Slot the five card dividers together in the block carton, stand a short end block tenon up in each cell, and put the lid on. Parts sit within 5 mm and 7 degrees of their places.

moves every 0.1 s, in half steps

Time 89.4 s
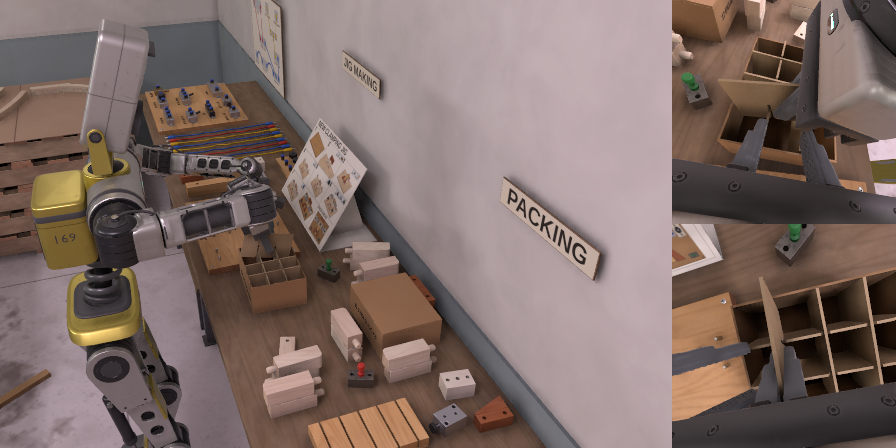C532 R446761634529595509530500404003e448683564 L442756641522567429404500471039e360721696

L500514496
R502502502 L498524494
L498522494
R502502502 L498516498
R502502502 L498514498
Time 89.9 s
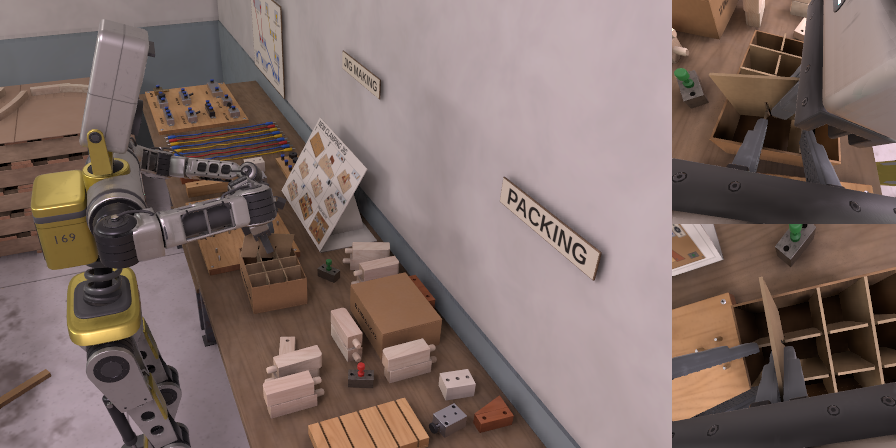C532 R447761634529595509530500404003e448683564 L442760640522567429404501471039e360723695

L498516500500500502500
L500520500
L500522500
hold
R502500502500498502500 L498522500
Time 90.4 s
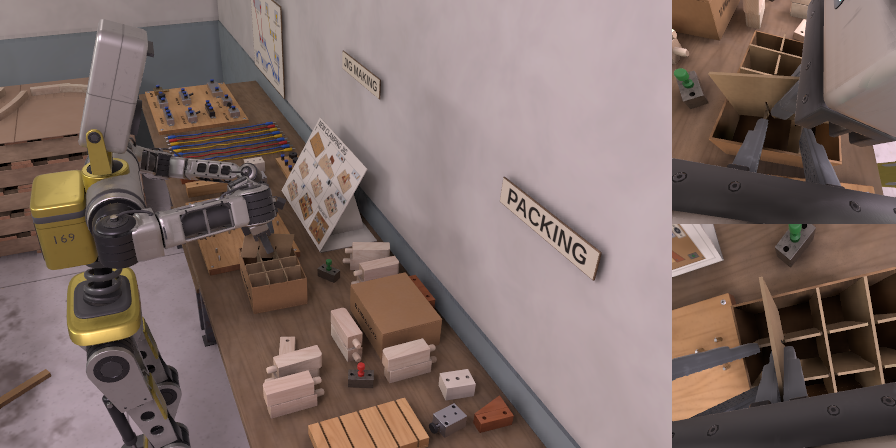C532 R447761634529595509530500404003e448683564 L442760640522566428404501471038e359723695

hold
hold
L498522500
hold
hold
hold
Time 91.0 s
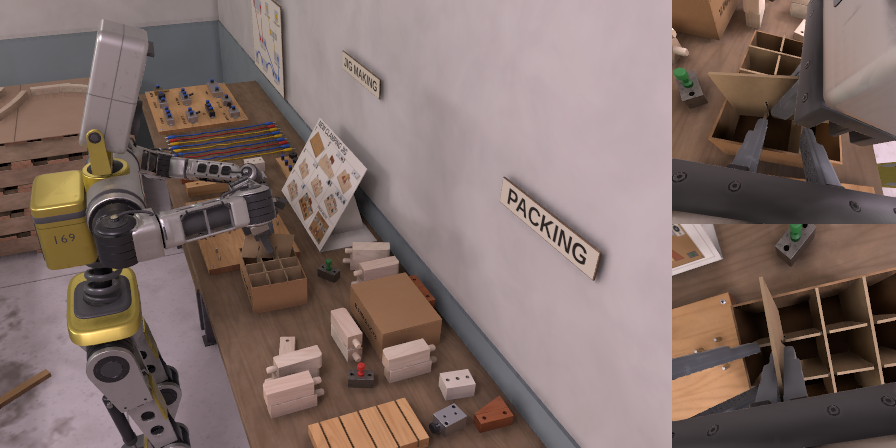C532 R447761634528596509530500405003e448683564 L442761640522566428404500471038e360723694

R502496502 L498516500500500502500
R502490502 L498510500496500500500
R504480504
R506474504
R508470504 L498510500
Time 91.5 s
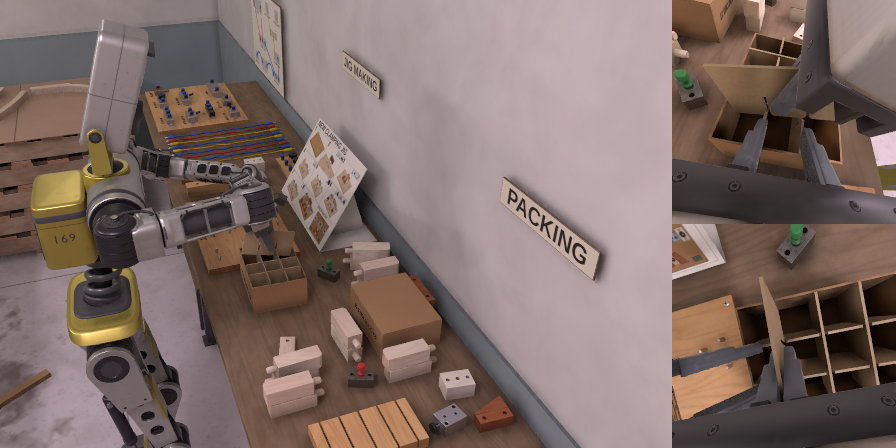C532 R447758635528596509530500405003e448682564 L442761640523563426404500471039e359724694

R508470504
R508470502
R508470496 L498508500
R509464484 L498500502
R511458475 L496490506
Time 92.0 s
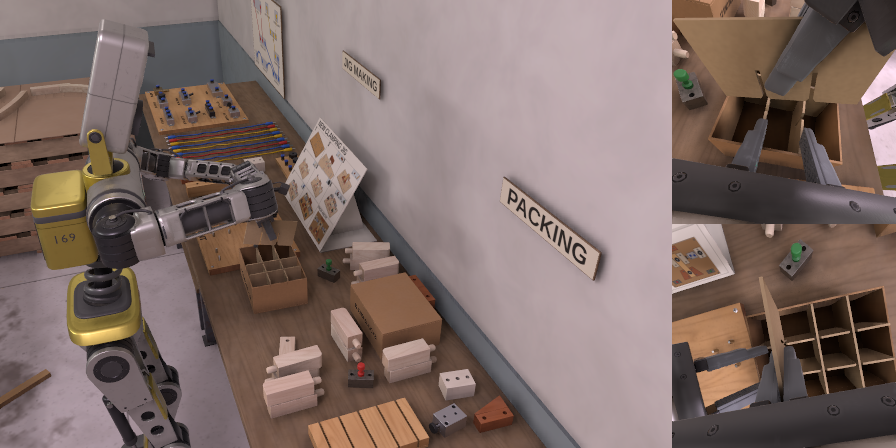C532 R449749634528595509530500405003e449677561 L442761640522564426404500471039e359724694

R509460474 L495474514
R505468478 L495460522
R503482488 L493462524
R502494496 L493472518
L497484510
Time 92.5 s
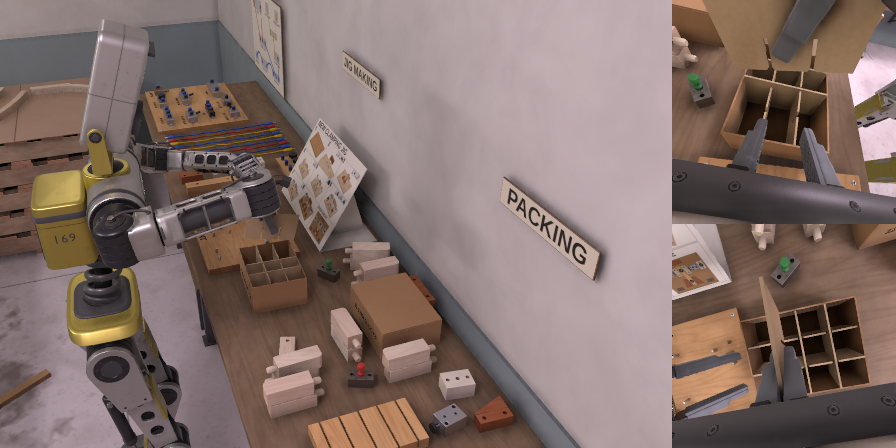C532 R451742629528596509530500405003e451672556 L440753645522564427404500471039e357719697

hold
hold
hold
L506494500499492514494
L512484501500480530500
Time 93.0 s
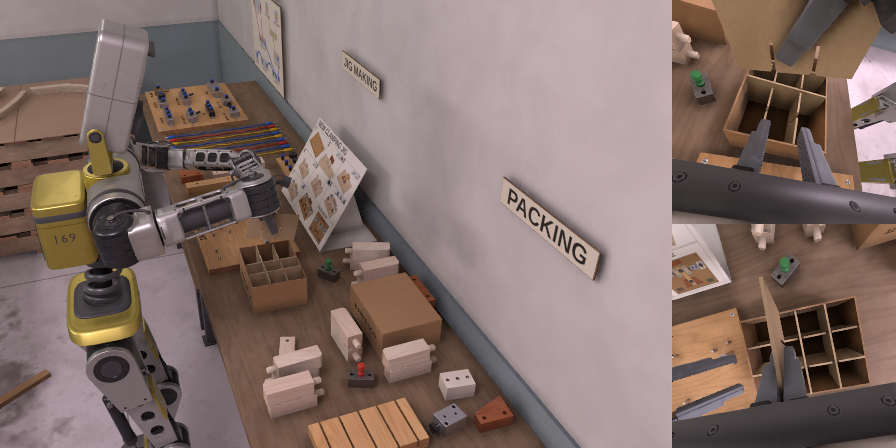C532 R451742629528596509530500405003e451672556 L441751646521566427406493467033e358719697

L518474499500466546494
L524466499501454560500
L528458501502446570500
R500502500500500498500 L532456502506440572500
R504502504499492490500 L532456502508434573500
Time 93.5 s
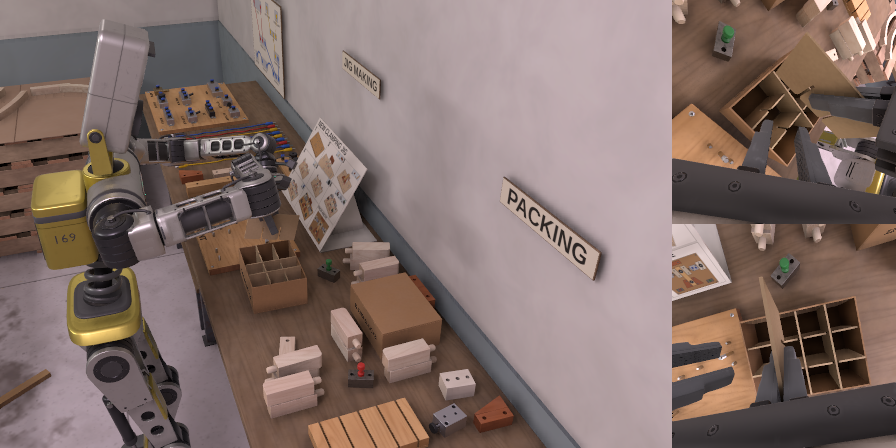C532 R451742630529595509531500405003e451672556 L448741646510577437449450430027e372713697

R506502508497484480500 L530454502510432571500
R507502510496474470500e487480523 L530454502512430567497
R509504515492468462500 L530456502515428563500
R511502515488466457500 L530458502515430557500
R509502517488470457500 L526462501515436551500
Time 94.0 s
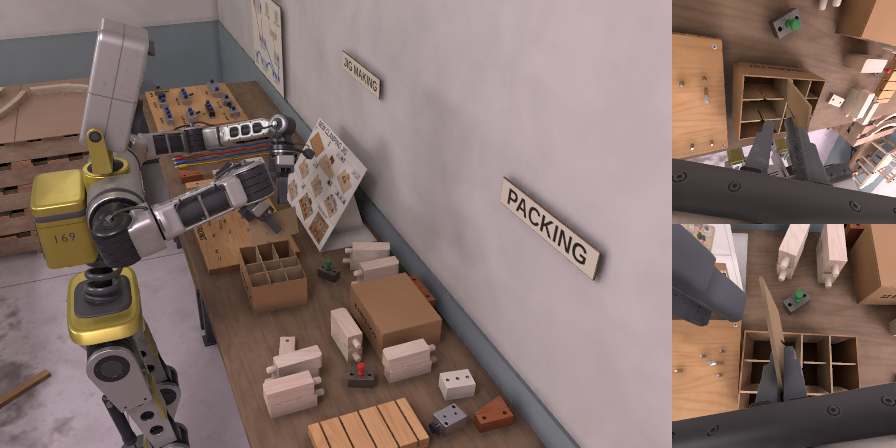C532 R454743633555582514551479417003e447668563 L457729646498587450532453418024e389702692

R507500512490476465500 L520470501514450539500
R506502508491484476500 L512480499511466525500
R504500504495492486500 L506490498505484512500
hold
hold
hold
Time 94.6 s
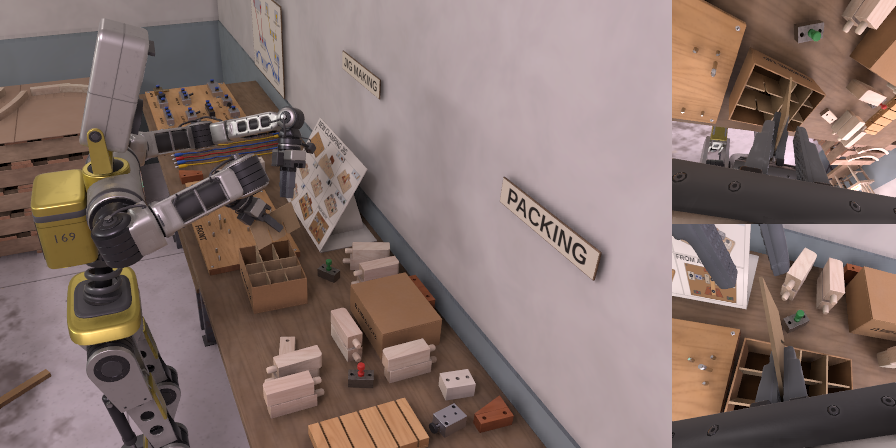C532 R454743635566573516555467424003e443667569 L459725646493589455555466424024e396697688

L498514494500500498500
L497528486502500498500
L495536480
L497536480
L499530484
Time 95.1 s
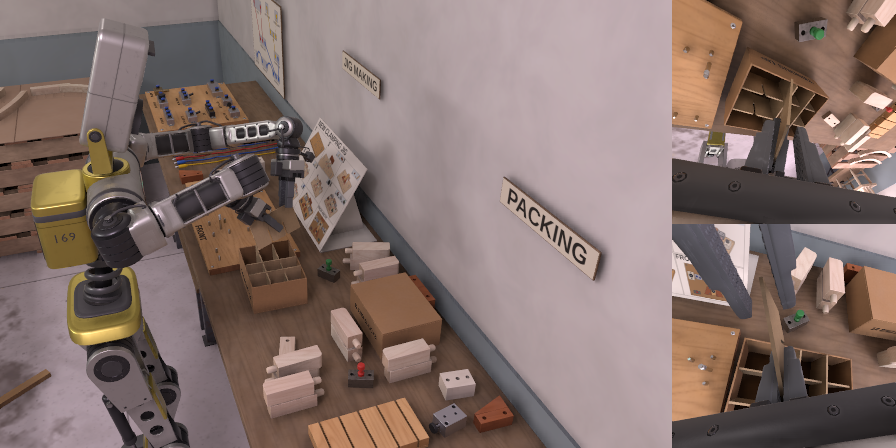C532 R454743635566573516555467424003e443667568 L458732643494590456555466424024e395700688

L500520492500500500494
L498510496
L498504498500500500494
L500500500
L500500502500500500496
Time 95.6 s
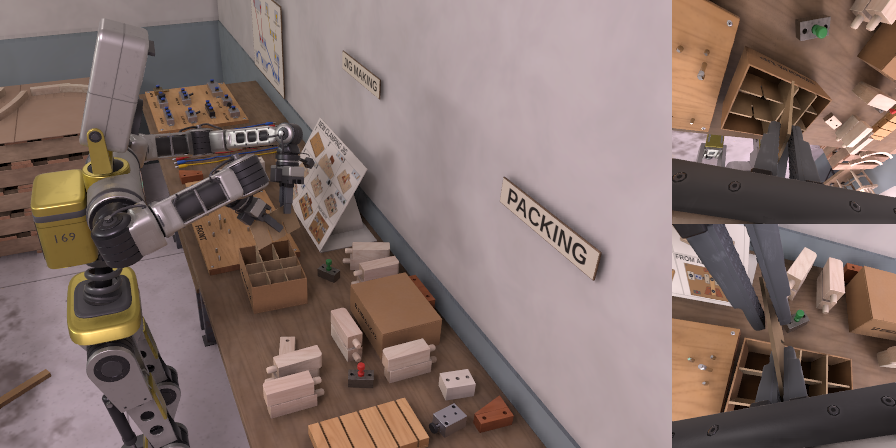C532 R454743635566573516555467423003e443667568 L458735641494590456555466424012e395702688

hold
L500498500500500500497
hold
R502500500500500500536 L500500500
hold
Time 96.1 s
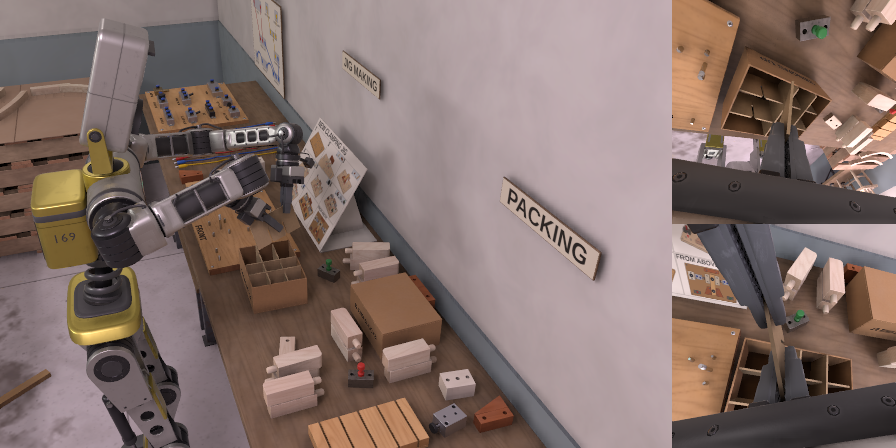C532 R454743635566573516555467424020e443667569 L458734641494590456555466424003e395701688

hold
L498500500500500500504
R498500500
R488488497
R474472493
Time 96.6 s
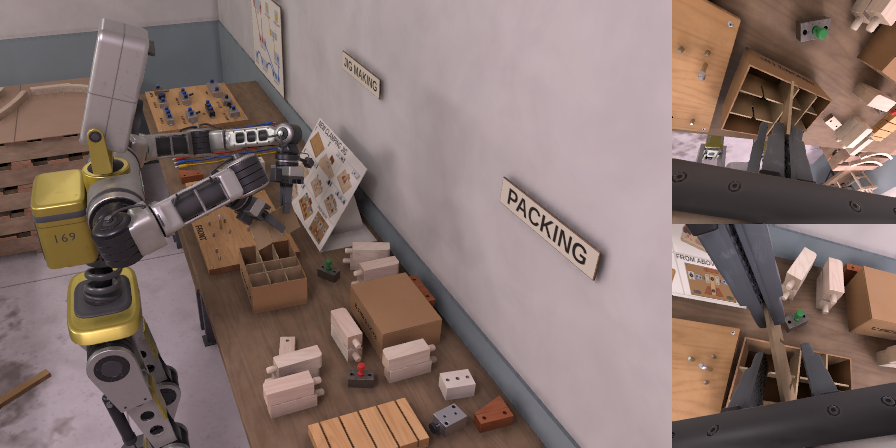C532 R453742634566573516555467424039e443666569 L458735641494590456555466424003e394702688

R458454490
R447442487500500502500
R445442481502504508500
R455450476503508516500
R480476471506518532500
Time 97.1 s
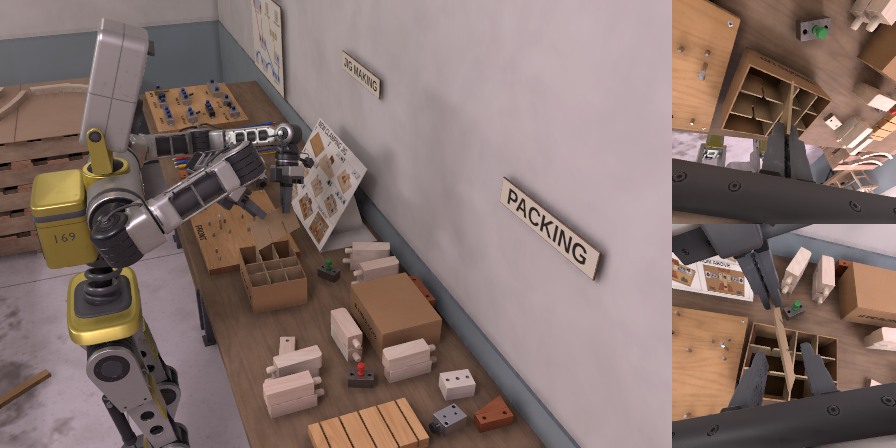C532 R441728630562577515555471422039e442658565 L458734641494590456555466424003e394702688

R504500468508526546500e535510444 L500500502500500502500
R514512467505530552500e539522436 L493506510505502510500
R514512467503532550500 L483512519513504521500
R514518465501534548500 L474518531518506529500e521478489
R514530465500530544500 L470520536522506533500e523462491
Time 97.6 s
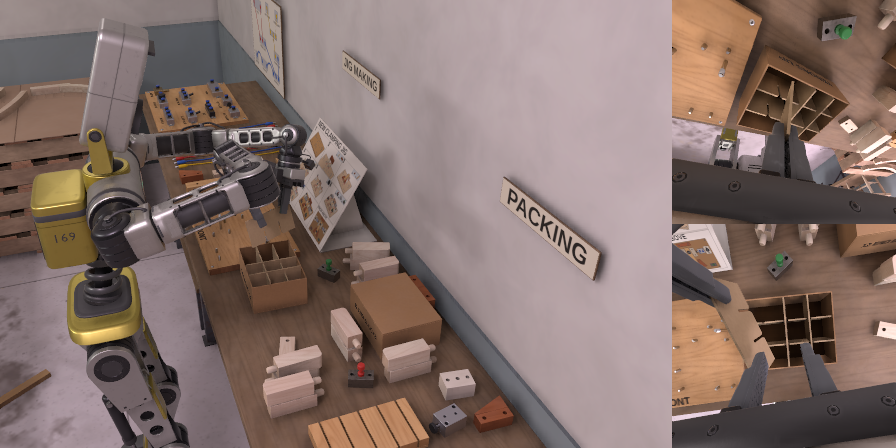C532 R443730621526596507538496408039e452664550 L454737645481591464557480420003e397699687

R511552473498520530500 L472516533520506531500e521460491
R511572483 L479510525517504523500e517472491
R509582488500502502500 L489506515509502513500e510488493
R509580488 Le506494496
R507564490500500500500
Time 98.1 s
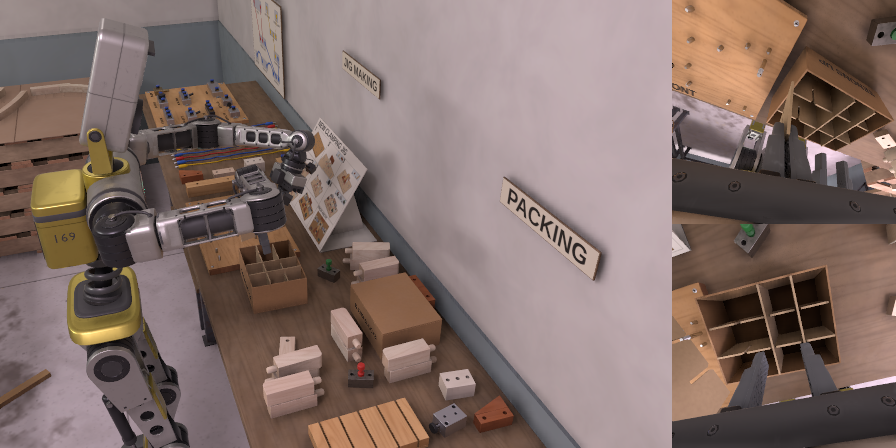C532 R446749616513599504529500404039e455676545 L450739651464590476556500417003e401693685

R504544494
R502522498
hold
hold
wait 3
R500498500
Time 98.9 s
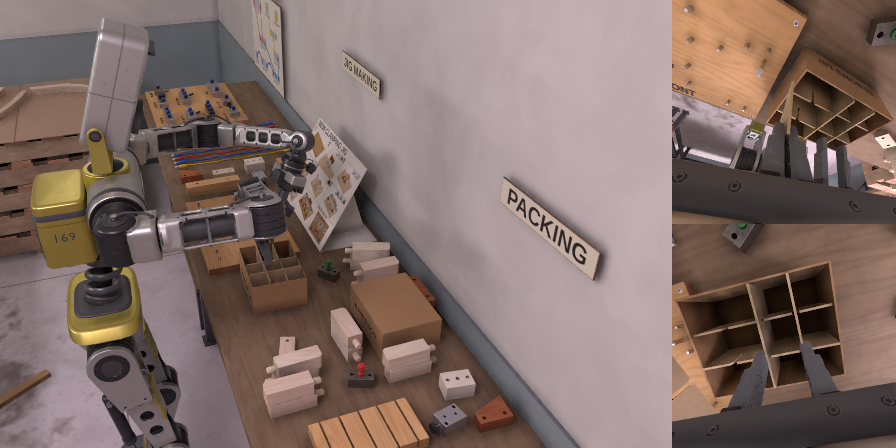C532 R446755615513599504529500404039e455679545 L450739651464590476556500417003e401693685

hold
hold
hold
R500518502500500500504
R500534502
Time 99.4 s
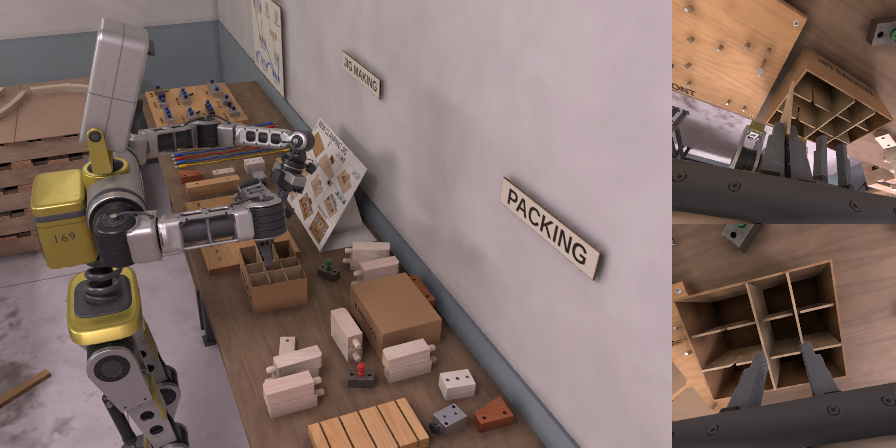C532 R446757615513599504529500404043e455680545 L450739651464590476556500417003e401693685

R500534502
R500524500
R500518500
R500516500
R498514500
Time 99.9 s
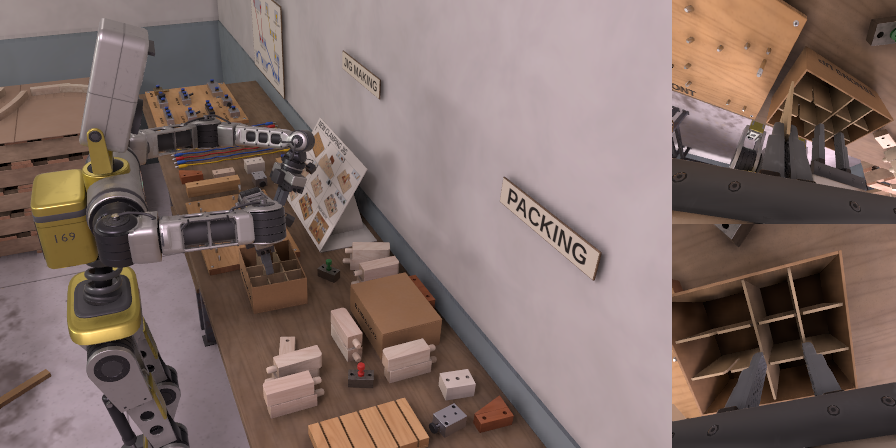C532 R447763615513599504529500404043e455684547 L450739651464590476556500417003e401693685

R498512500
R500508500
R500504500
R500484498498502500500
R500462492498506500500 L500502498
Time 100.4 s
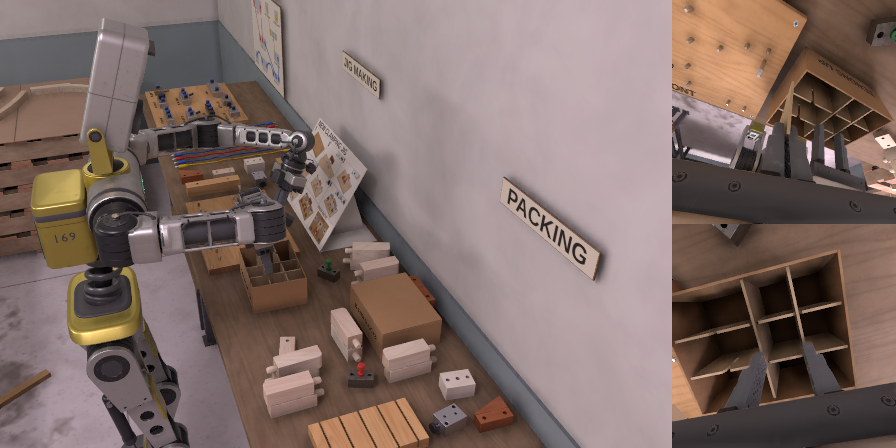C532 R446761615513599504528500404043e455684547 L450740651464590476556500417003e401693685

R500444470500524500500 L503504484e506496494
R499442446500544500500 L508510466e515492487
R501452442500546500500 L513516453e521494479
R500468454500536500500 L515522449500500502500e524506471
R499484476500520500500 L510528464
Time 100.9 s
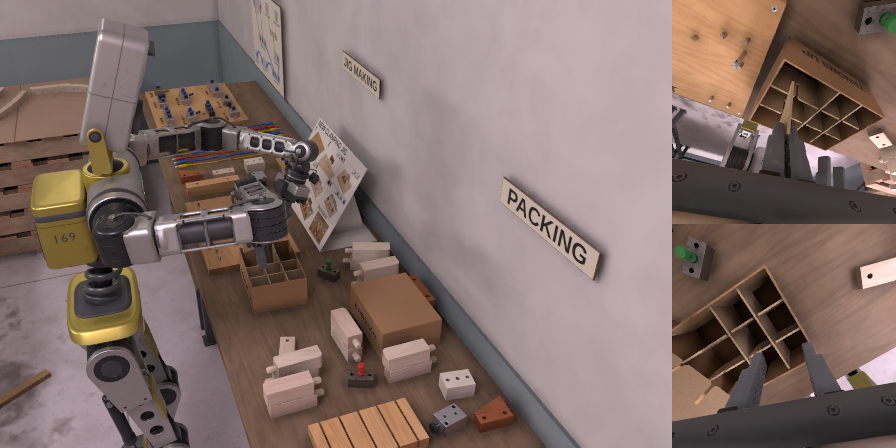C532 R446749603514599500496500400043e457676537 L453744641463590476556500417003e405692680

R500496492 L505530482
L502518494
hold
R500500500
hold
